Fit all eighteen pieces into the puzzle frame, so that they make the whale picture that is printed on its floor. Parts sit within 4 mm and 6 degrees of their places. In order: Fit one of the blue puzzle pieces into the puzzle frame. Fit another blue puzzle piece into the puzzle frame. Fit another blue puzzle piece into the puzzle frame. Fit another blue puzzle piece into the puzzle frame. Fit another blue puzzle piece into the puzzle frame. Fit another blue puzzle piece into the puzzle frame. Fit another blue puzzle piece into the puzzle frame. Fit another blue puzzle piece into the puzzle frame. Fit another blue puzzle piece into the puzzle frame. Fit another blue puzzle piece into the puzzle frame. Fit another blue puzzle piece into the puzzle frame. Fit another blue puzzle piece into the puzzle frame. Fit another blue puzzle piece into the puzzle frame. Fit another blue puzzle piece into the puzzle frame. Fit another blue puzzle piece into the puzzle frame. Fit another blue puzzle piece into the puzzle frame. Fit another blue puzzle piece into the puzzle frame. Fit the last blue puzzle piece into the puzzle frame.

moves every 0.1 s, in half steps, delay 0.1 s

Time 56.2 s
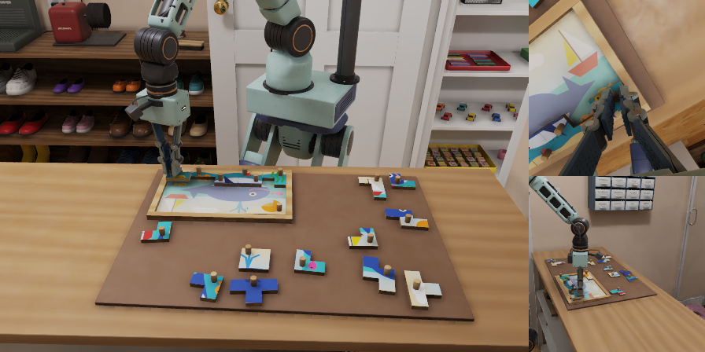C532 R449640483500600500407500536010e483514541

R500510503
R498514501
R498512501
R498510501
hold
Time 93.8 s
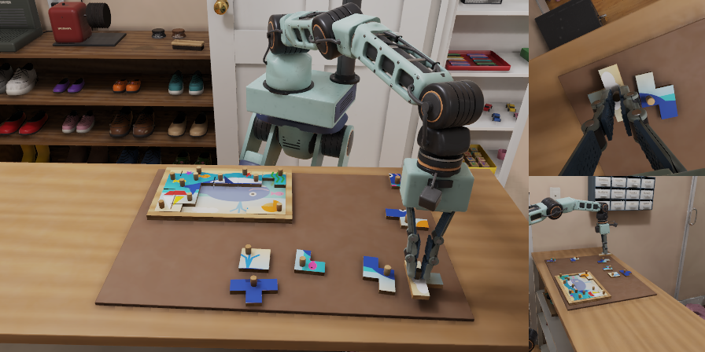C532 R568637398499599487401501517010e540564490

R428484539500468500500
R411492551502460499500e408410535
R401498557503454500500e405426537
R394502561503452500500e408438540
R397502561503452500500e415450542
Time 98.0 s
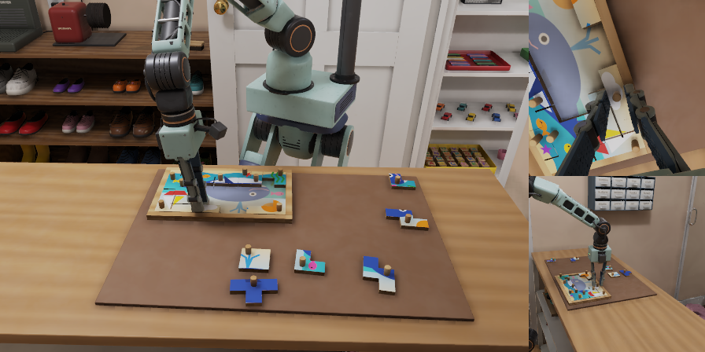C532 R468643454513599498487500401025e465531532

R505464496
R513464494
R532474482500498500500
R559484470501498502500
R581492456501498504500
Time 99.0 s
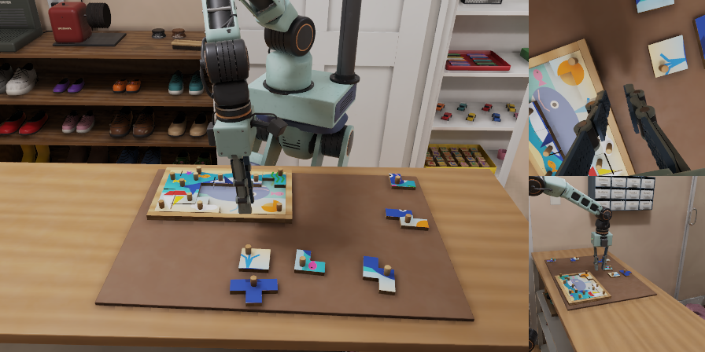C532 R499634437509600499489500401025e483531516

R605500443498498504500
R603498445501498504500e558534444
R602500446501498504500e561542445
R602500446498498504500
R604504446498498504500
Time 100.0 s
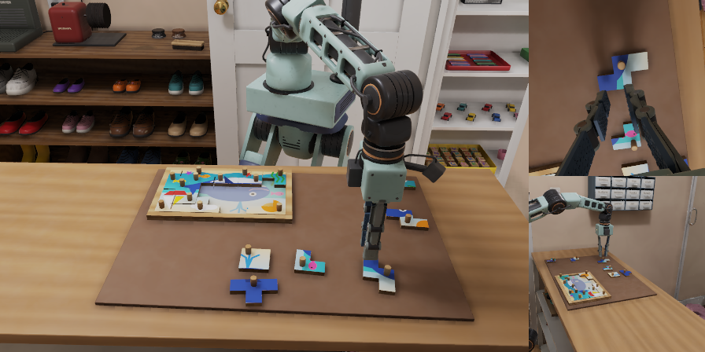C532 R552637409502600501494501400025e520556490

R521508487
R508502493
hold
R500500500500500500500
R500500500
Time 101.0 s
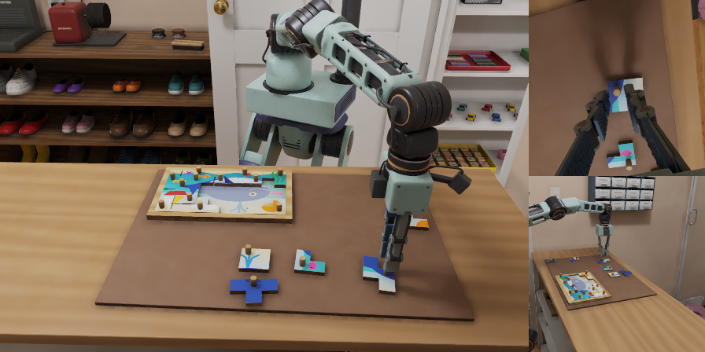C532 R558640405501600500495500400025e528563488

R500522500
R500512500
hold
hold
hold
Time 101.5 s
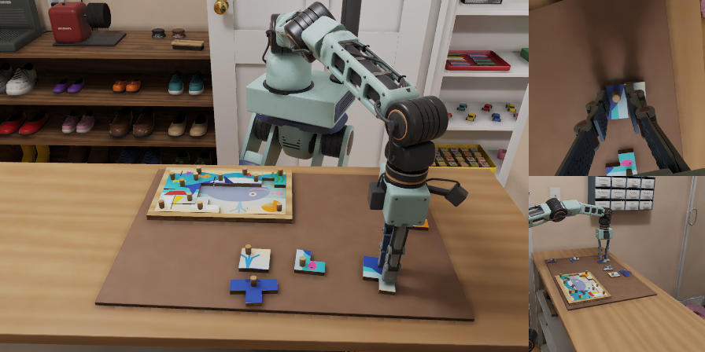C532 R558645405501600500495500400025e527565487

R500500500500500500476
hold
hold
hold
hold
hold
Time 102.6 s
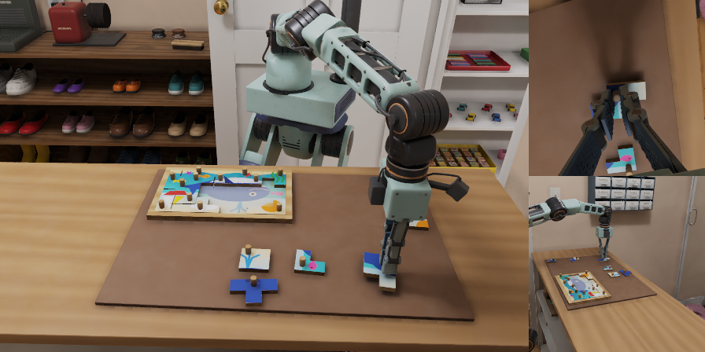C532 R558641405501600500495500400010e527563488

R460466530500498500500
R436478548
R418490561502496499500e406422542
R407496570502494499500
R404502573503494500500
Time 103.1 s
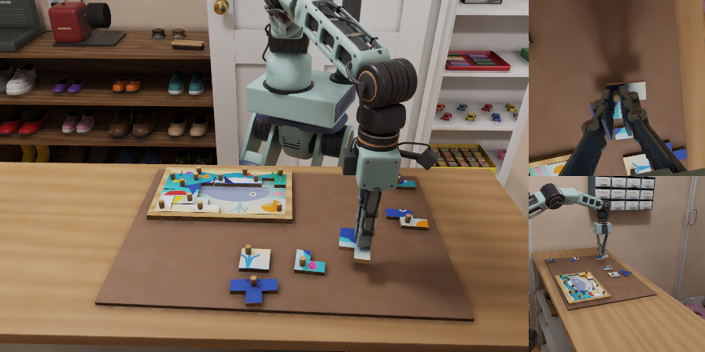C532 R542633417501600499497499400010e507541499

R404502573503496500500
R407500573503496500500
R406500574503494500500
R404500573
R401500573501496502500
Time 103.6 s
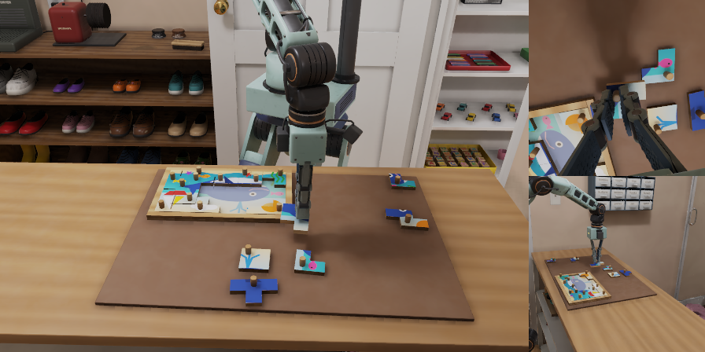C532 R519633435501600499502499400010e493529513

R406500571501494502500e454470566
R406500571502494499500
R401500573502496499500
R406500571501496502500
R418502564501496502500
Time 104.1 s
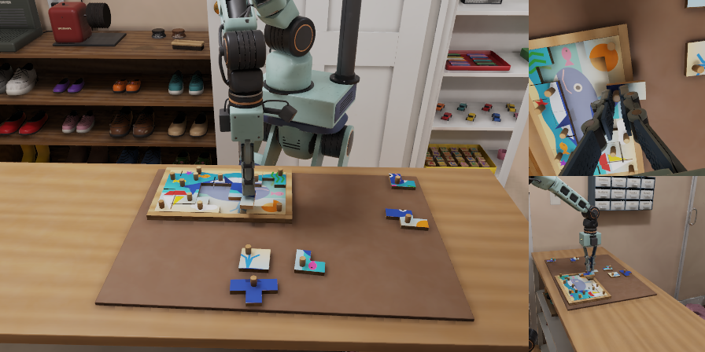C532 R489633458501600498506498400010e480518536

R430506553503496500500
R454520535
R478532514
R495530504
R500518500
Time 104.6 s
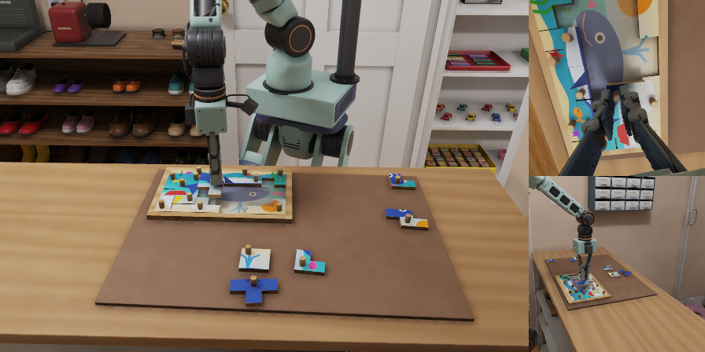C532 R476638468501600500509500400010e476518540

R500508500
R500502500
hold
hold
hold
R500502500500498500500
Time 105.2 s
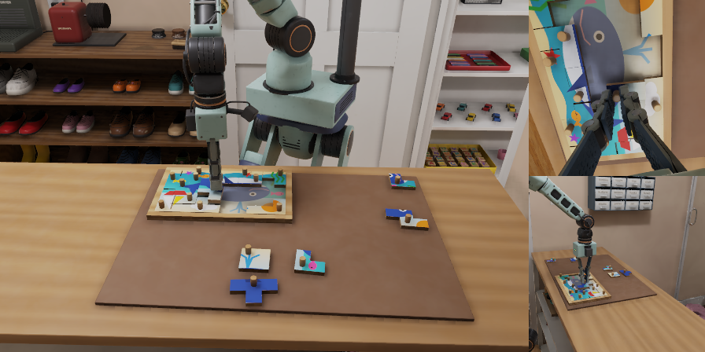C532 R476640468501600500509499400010e476519540

R500504500498496501500
R499510498
R499514498
R499514498
R500510500
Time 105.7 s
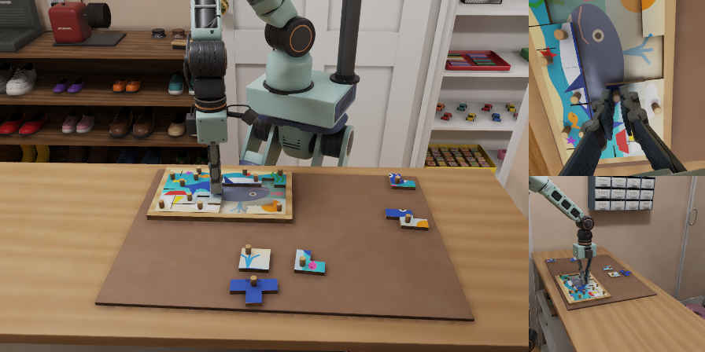C532 R476642467500600499510499401010e475519539

hold
hold
R500500500500500500513
hold
hold
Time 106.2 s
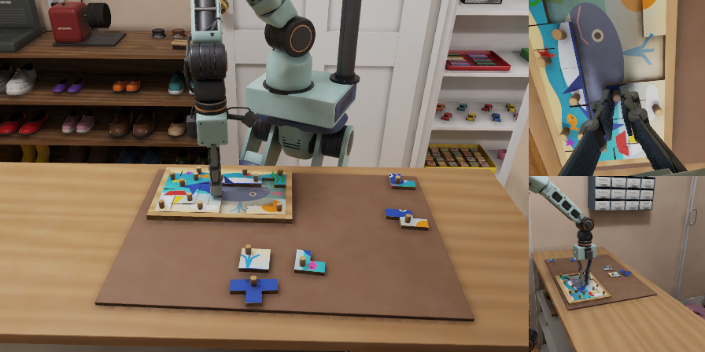C532 R476643467500600499510499401015e475520538

hold
R500498500
R500482500
R499466498
R503462492
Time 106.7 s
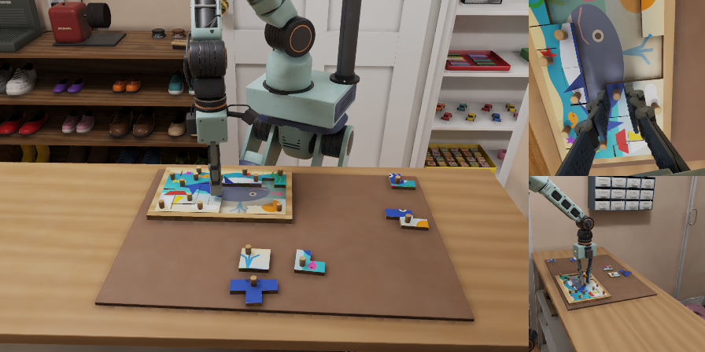C532 R476641467500600499510499401024e475519539

R510470478502498499500
R520480450502492499500
R531488426500488500500
R539496405500486500500
R543500394500484500500
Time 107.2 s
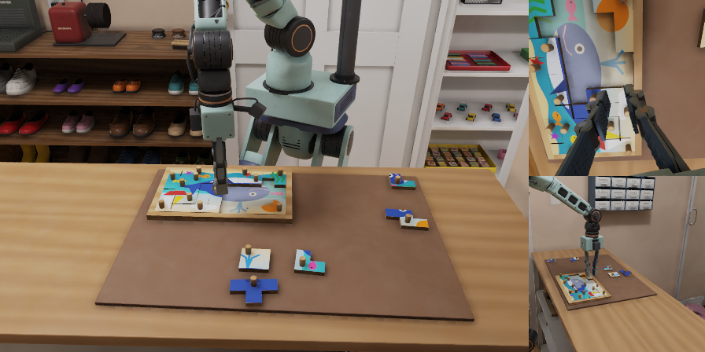C532 R481634455501600499517499401024e476521534

R545506390500484500500
R546510391498484501500
R541514404498486501500
R534518417497488500500
R524516439497492500500
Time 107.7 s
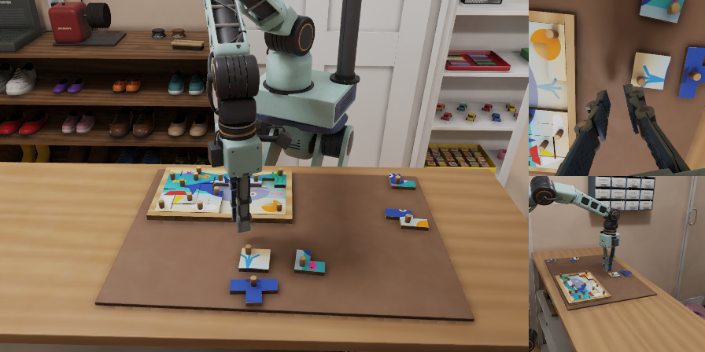C532 R493637424501600501532500405024e482541508

R514512464497496500500
R505506485497498500500
R502502496
hold
hold
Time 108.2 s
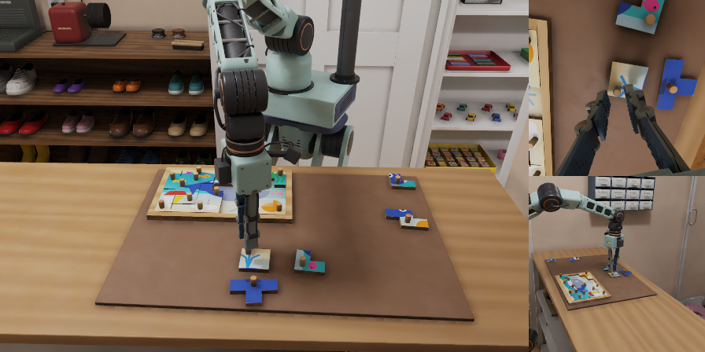C532 R495639419501600500534499406024e484545504

R500514500
R500526500
R500528500
R500522500
R500512500
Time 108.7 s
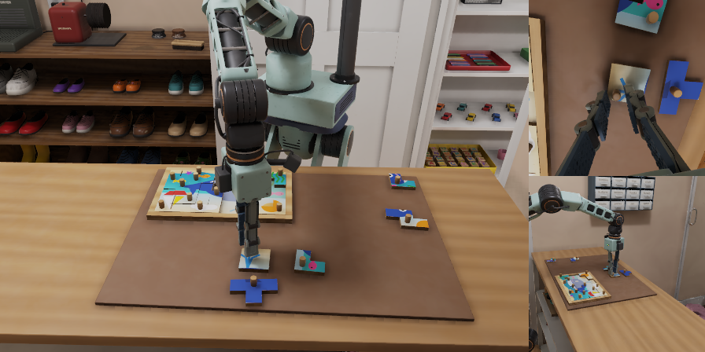C532 R495644419501600499534499406024e484547503

hold
hold
R500500500500500500476
hold
hold
hold
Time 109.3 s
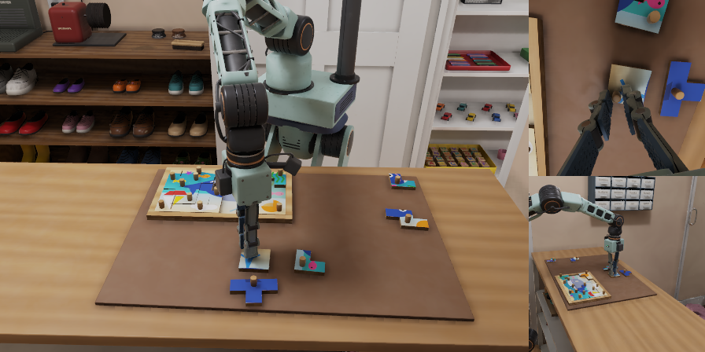C532 R495645419501600499534499406012e484547503

hold
hold
R500496500
R500484500
R500468500
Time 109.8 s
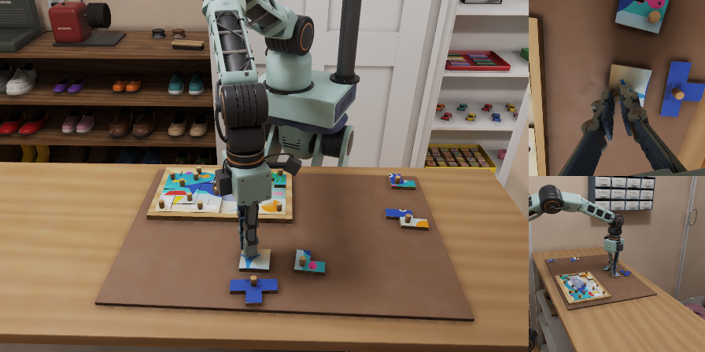C532 R495644419501600499534499406010e484547503

R498456504500510500500e499482511
R498454510500524500500e500476516
R497466518500546500500e503470519
R495478525500568500500
R495490534500586500500
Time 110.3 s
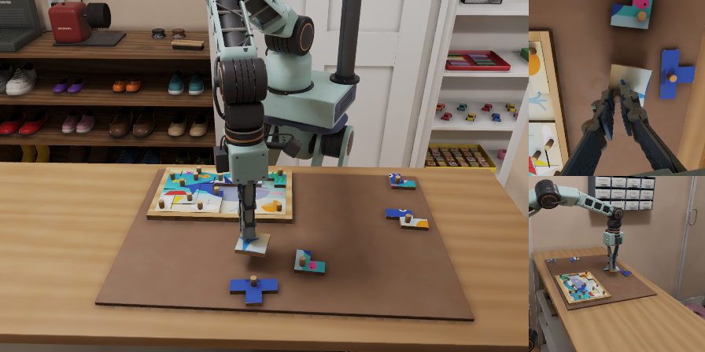C532 R495635421501600499515499401010e484541507

R493498538500600500500
R492500539503602500500
R492500539502604499500
R494500539500604500500
R494498539500604500500
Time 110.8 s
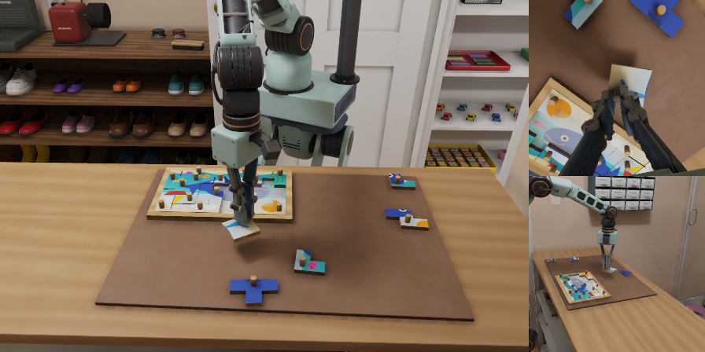C532 R493633431500600499431500427010e488530514

R493498538500602500500
R493500538502602499500
R493500538502604499500
R493500538500604500500
R494500539500604500500e523474523
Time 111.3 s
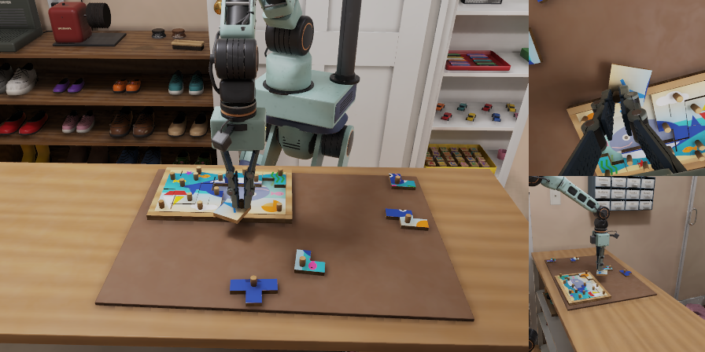C532 R491633442500600500401500517010e496521520

R494500539500602500500e520478523
R492502536500594500500
R494508529500578500500
R497522518503552500500
R499532508502528499500
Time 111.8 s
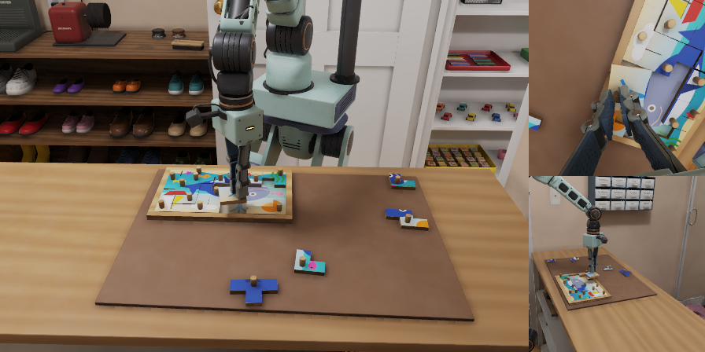C532 R489635453500600499456501590010e502516525

R498528504500510500500
R500518503
hold
R500502500500500500500
hold
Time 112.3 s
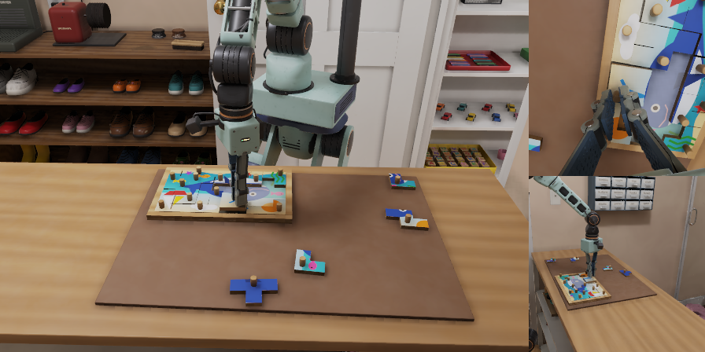C532 R489640453500600500463500593010e502517523

hold
R502502499
R502506499
R499510498
R499514498
R499512498
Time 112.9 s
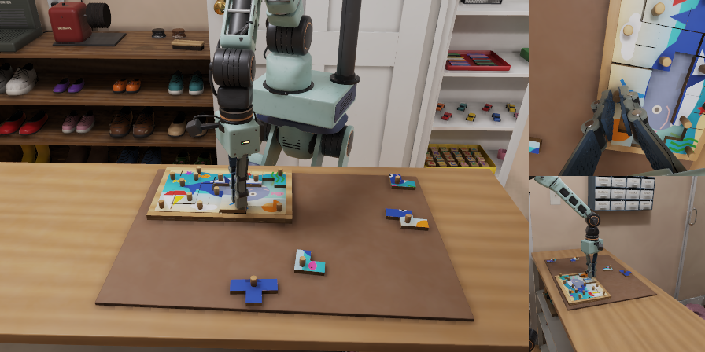C532 R489642453500600500463501593010e501518522

R499510498
hold
hold
hold
R500500500500502500513
hold
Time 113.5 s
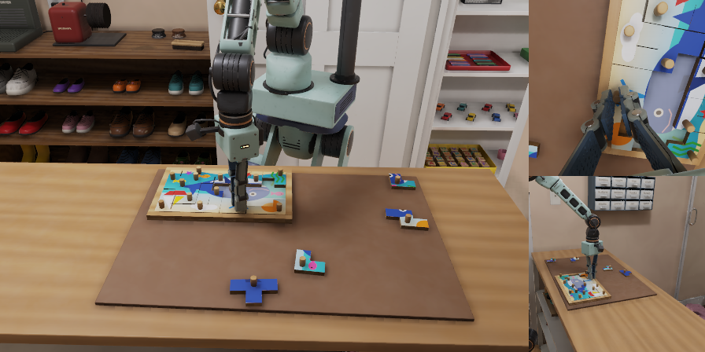C532 R489643453500600500463500593010e501519521

hold
hold
hold
hold
R500490500
R500474500
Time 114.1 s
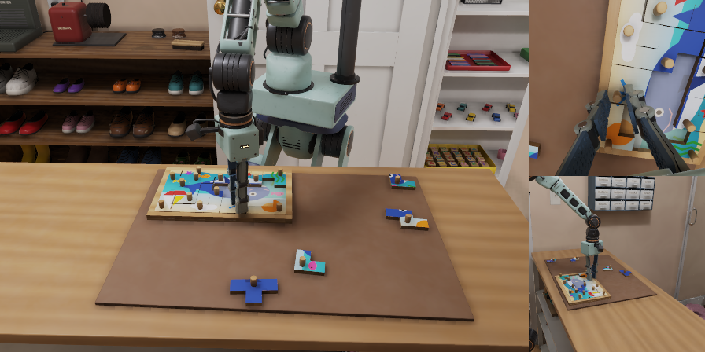C532 R489643453500600500464500593024e501519521

R502464493
R503464482
R507474459
R512484431500500503500
R516494406500498503500
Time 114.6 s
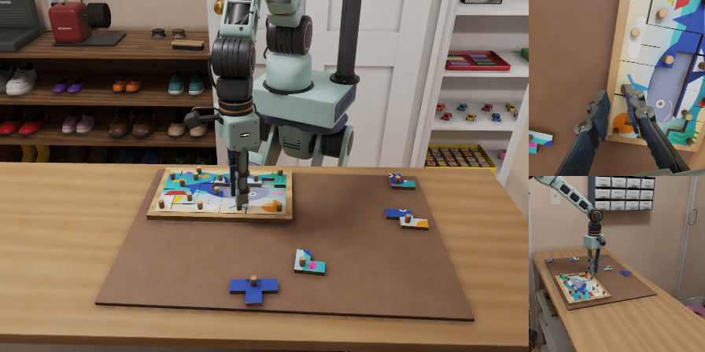C532 R490635448500600499464501593024e502518522

R521498387498498501500
R520502377
R520508377497500503500
R519512385
R518514399
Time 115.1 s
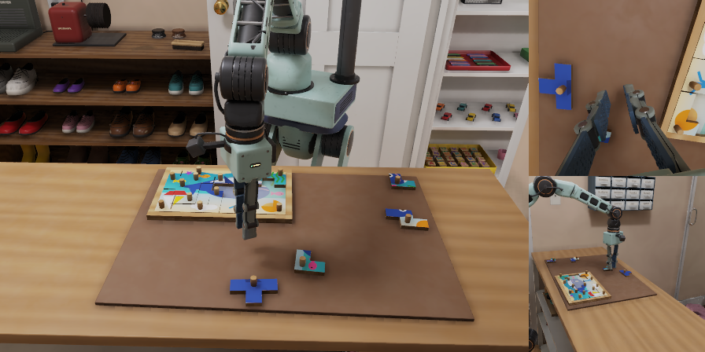C532 R494635418498600500463500593024e505537502

R514516419
R508514442497498503500
R504510465
R501504483
hold
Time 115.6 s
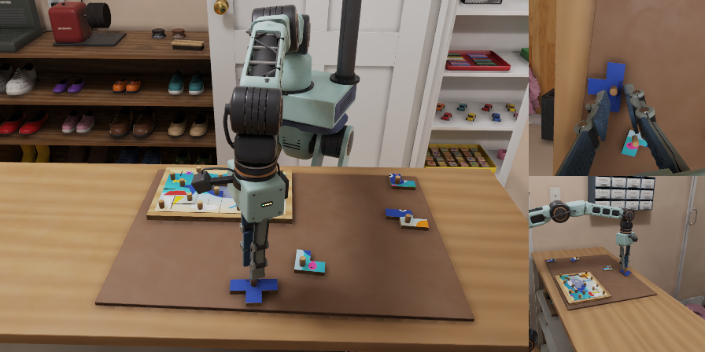C532 R498639400497600499462500593024e509565488

hold
hold
R499514498
R499528498
R500530500
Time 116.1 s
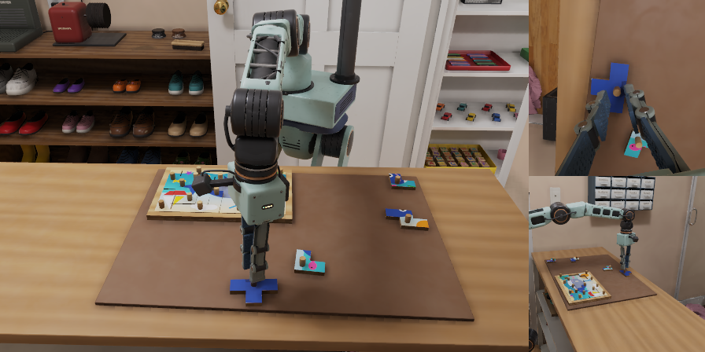C532 R498640399497600498462500593024e509566488

R500520500
R502510499
hold
hold
hold
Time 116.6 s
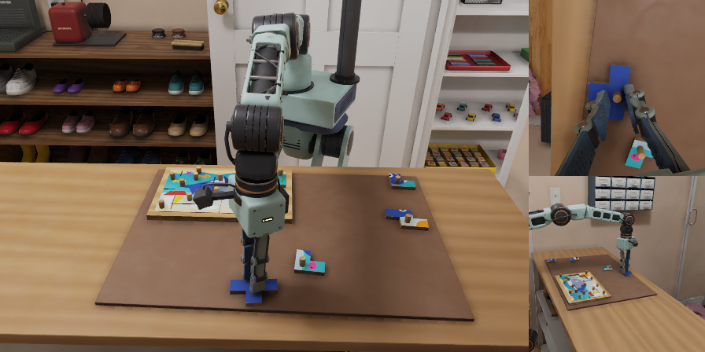C532 R498645399497600498462500593024e509567487

hold
R500500500500500500476
hold
hold
hold
hold
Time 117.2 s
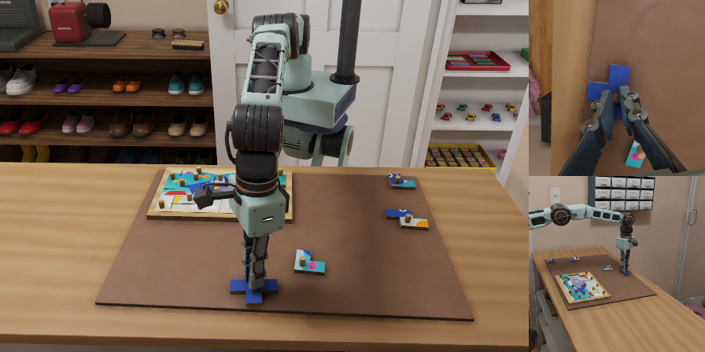C532 R498645399497600498462500593011e509567487

hold
R498496501
R500482500
R498468501
R499458508
